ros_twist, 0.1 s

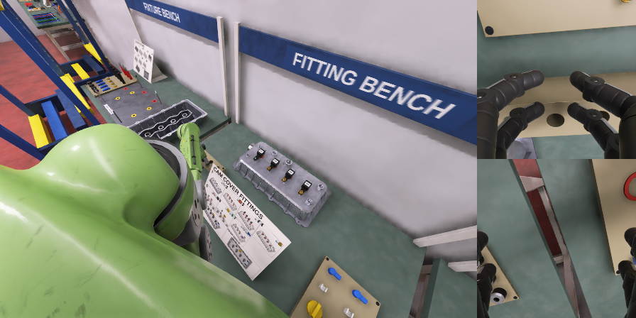R 147 -493 168, 0 0 -100, 42 91 0, 126, tips 18 -74 147, 18 74 147, -18 74 147, -18 -74 147. L 371 526 77, 5 -1 -100, 23 97 0, 24, tips 18 20 147, 18 -20 147, -18 -20 147, -18 20 147. Base. Head 38 53. Camera 90 46 812, 47 37 -80, 61 -79 0

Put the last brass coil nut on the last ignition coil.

right_twist: {linear: {x: 0.000, y: 0.000, z: 0.000}, angular: {x: 0.00, y: 0.00, z: 0.00}}
right_gripper: {position: 0.126}
right_thumb: {thumb_x: 0.000, thumb_y: 0.000, thumb_z: 0.000}
right_index: {index_x: 0.000, index_y: 0.000, index_z: 0.000}
right_middle: {middle_x: 0.000, middle_y: 0.000, middle_z: 0.000}
right_ring: {ring_x: 0.000, ring_y: 0.000, ring_z: 0.000}
left_twist: {linear: {x: -0.156, y: 0.163, z: -0.066}, angular: {x: -0.04, y: 0.04, z: 0.82}}
left_gripper: {position: 0.024}
left_thumb: {thumb_x: 0.000, thumb_y: 0.000, thumb_z: 0.000}
left_index: {index_x: 0.000, index_y: 0.000, index_z: 0.000}
left_middle: {middle_x: 0.000, middle_y: 0.000, middle_z: 0.000}
left_ring: {ring_x: 0.000, ring_y: 0.000, ring_z: 0.000}
cmd_vel: {linear: {x: 0.000, y: 0.000}, angular: {z: 0.00}}
head: {pan: 0.00, tilt: 0.00}
